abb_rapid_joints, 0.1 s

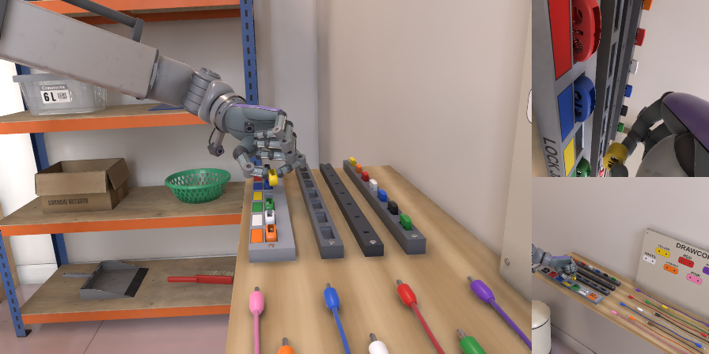R joints -46 69 176 -71 -75 35, 621 305 51, 20 -85 -48, 97 22 0, 0, tips 18 36 104, 19 59 104, 7 33 77, -8 30 70, -17 31 62. Torso joints 697. Base. Camera 740 -242 212, -22 94 -28, 98 21 -5
MoveAbsJ [-46.2,69.0,175.5,-70.9,-75.4,35.5], vmax, fine, tool0;
g_MoveTo 0.0;
Set_thumb [17.6,36.0,103.8];
Set_index [19.3,58.9,103.9];
Set_middle [6.7,33.3,77.0];
Set_ring [-8.1,29.8,69.6];
Set_little [-17.5,30.8,62.1];
Set_torso [696.6];
Set_base [0.0,0.0,0.0];

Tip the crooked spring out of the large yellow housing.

MoveAbsJ [-42.5,70.8,156.8,-65.3,-68.6,36.2], vmax, fine, tool0;
g_MoveTo 0.4;
Set_thumb [17.7,37.1,102.3];
Set_index [19.7,55.5,101.8];
Set_middle [6.7,33.3,77.2];
Set_ring [-8.2,29.8,68.8];
Set_little [-16.7,31.1,62.4];
Set_base [0.1,0.0,0.0];
